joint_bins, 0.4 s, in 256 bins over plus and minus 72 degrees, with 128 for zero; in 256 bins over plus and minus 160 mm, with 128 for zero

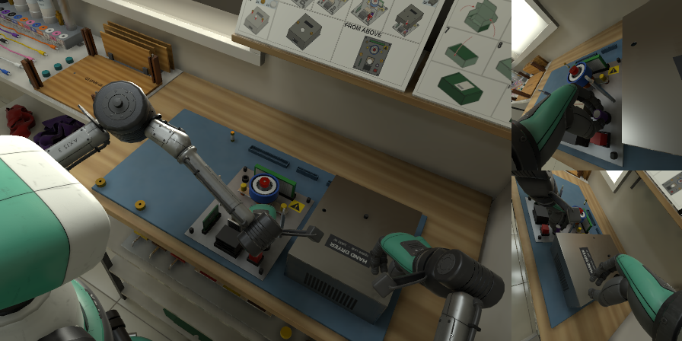R joints 110 61 -84 83 115 -74 -39, 578 -271 169, 0 0 -100, 49 87 0, 11, tips 15 34 125, 24 60 126, 6 60 125, -10 40 66, -21 39 59. L joints 123 2 -113 91 83 -94 135, 509 -25 50, 4 1 -100, -65 -76 -3, 13, tips 15 -32 124, 24 -61 126, 6 -61 125, -10 -43 56, -22 -42 51. Torso joints 185. Base. Camera 174 -356 811, 44 50 -75, 78 -63 4

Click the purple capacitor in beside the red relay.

128 128 128 128 128 128 128 30 128 128 128 128 128 128 128 128 128 128 128 128 128 128 128 128 128 128 128 128 128 128 1 126 144 133 130 119 131 128 119 132 128 128 128 128 128 128 128 128 128 128
